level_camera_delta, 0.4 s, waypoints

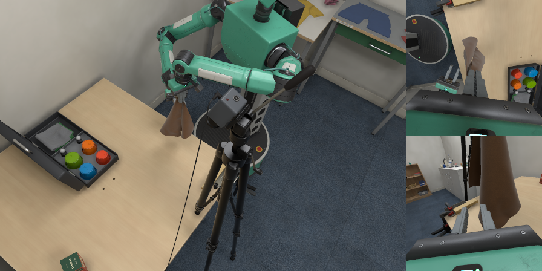R 19 1213 1025, 35 12 -93, -93 -4 -35, 26. L 12 1001 897, 0 100 0, -82 0 -57, 2. Base. Camera 1418, 9 81 58, 99 -11 0

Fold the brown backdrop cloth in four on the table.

R526496481491505501500 L500500500500500500498 B500500500
